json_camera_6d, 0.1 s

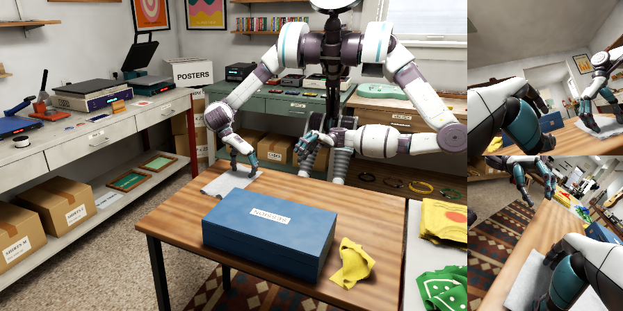R 42 63 1378, 2 91 41, 81 22 -54, 70, tips 21 12 153, 30 103 155, 6 103 154. L 281 -5 1342, -71 68 -19, 29 52 80, 46, tips 22 -25 153, 30 -91 155, 6 -91 155. Base. Camera 1456, -2 -91 -42
{"right": {"position": [0.042, 0.063, 1.378], "rotation": [0.583, -0.346, 0.735, 0.812, 0.222, -0.539], "gripper": 0.070, "thumb": [0.021, 0.012, 0.153], "index": [0.030, 0.103, 0.155], "middle": [0.006, 0.103, 0.154]}, "left": {"position": [0.281, -0.005, 1.342], "rotation": [-0.647, -0.510, 0.566, 0.287, 0.525, 0.801], "gripper": 0.046, "thumb": [0.022, -0.025, 0.153], "index": [0.030, -0.091, 0.155], "middle": [0.006, -0.091, 0.155]}, "base": [0.000, 0.000, 0.000]}

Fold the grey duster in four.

{"right": {"position": [0.043, 0.063, 1.380], "rotation": [0.576, -0.355, 0.737, 0.818, 0.228, -0.529], "gripper": 0.071, "thumb": [0.021, 0.013, 0.153], "index": [0.030, 0.103, 0.155], "middle": [0.006, 0.103, 0.154]}, "left": {"position": [0.280, -0.005, 1.342], "rotation": [-0.647, -0.510, 0.566, 0.287, 0.525, 0.801], "gripper": 0.046, "thumb": [0.022, -0.024, 0.154], "index": [0.030, -0.092, 0.155], "middle": [0.006, -0.090, 0.155]}, "base": [0.000, 0.000, 0.000]}
